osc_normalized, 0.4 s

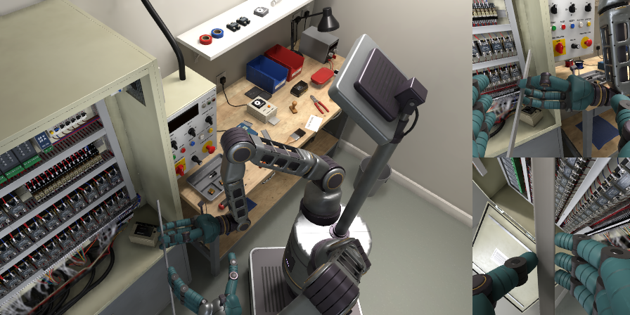R 732 43 334, 92 33 22, 37 -53 -76, 26, tips 0 -37 231, 37 17 234, 0 17 234, -37 17 234. L 572 204 400, 35 -93 -8, -93 -34 -12, 202, tips 0 120 232, 37 -117 234, 0 -117 234, -37 -117 234. Camera 514 712 1666, -5 -63 -77, -100 4 3

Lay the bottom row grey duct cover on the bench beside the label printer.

[-0.320, -0.004, 0.080, -0.225, -0.013, 0.406, 0.89, 0.000, 0.000, 0.000, 0.000, 0.000, 0.000, 0.000, 0.000, 0.000, 0.000, 0.000, 0.000, 0.001, -0.004, 0.003, 0.000, 0.000, 0.000, -1.00, 0.000, 0.000, 0.000, 0.000, 0.000, 0.000, 0.000, 0.000, 0.000, 0.000, 0.000, 0.000]
